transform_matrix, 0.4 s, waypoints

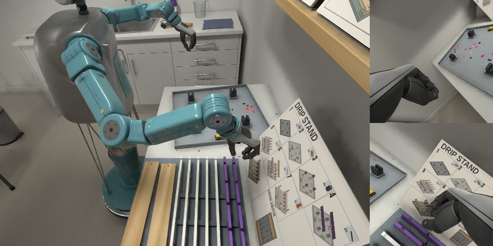R 496 -555 141, -10 17 -98, 97 -22 -13, 19, tips 15 30 125, 21 64 126, 4 64 125. L 483 158 212, 0 0 -100, -95 32 0, 0, tips 14 -42 123, 21 -50 125, 4 -49 124. Base. Camera 282 -989 675, 9 76 -65, 98 -19 -8
right matrix: 0.235 0.967 -0.099 0.496 0.962 -0.217 0.168 -0.555 0.141 -0.135 -0.981 0.141; gripper: 0.019; thumb: 0.015 0.030 0.125; index: 0.021 0.064 0.126; middle: 0.004 0.064 0.125
left matrix: -0.317 -0.948 0.000 0.483 -0.948 0.317 -0.003 0.158 0.003 -0.001 -1.000 0.212; gripper: 0.000; thumb: 0.014 -0.042 0.123; index: 0.021 -0.050 0.125; middle: 0.004 -0.049 0.124
base: 0.000 0.000 0.000

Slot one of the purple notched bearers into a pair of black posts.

right matrix: 0.251 0.968 -0.012 0.461 0.968 -0.250 0.026 -0.661 0.022 -0.018 -1.000 0.126; gripper: 0.018; thumb: 0.016 0.030 0.125; index: 0.021 0.063 0.126
left matrix: -0.317 -0.948 0.000 0.483 -0.948 0.317 -0.002 0.159 0.002 0.000 -1.000 0.212; thumb: 0.016 -0.053 0.119; index: 0.020 -0.042 0.122; middle: 0.004 -0.046 0.123
